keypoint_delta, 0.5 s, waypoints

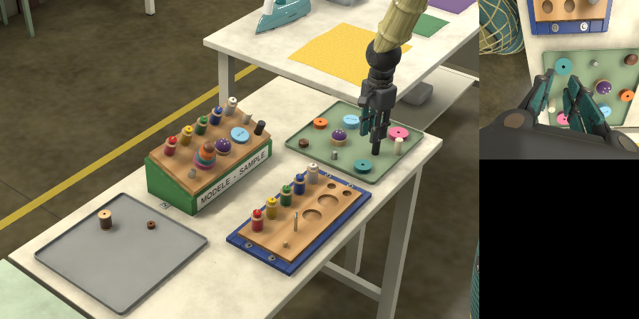R 354 1073 1564, 0 100 0, -54 0 84, 27. Base. Camera 1204, 0 60 80, 100 0 0

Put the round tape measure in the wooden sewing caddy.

R501500501499500499499500499 B461503419
